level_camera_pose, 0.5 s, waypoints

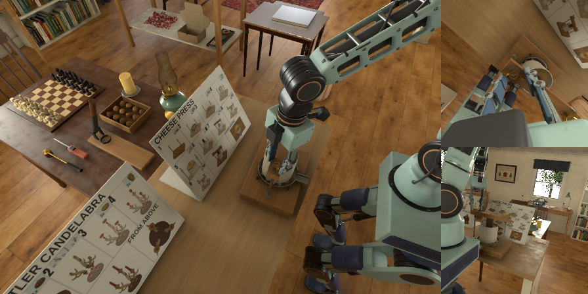R 140 581 373, 0 100 0, -51 0 86, 45. Base. Camera 833, -3 80 59, 100 3 0
R535645343500600500449500586045 B500500500

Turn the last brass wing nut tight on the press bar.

R534645343499600499449500586012
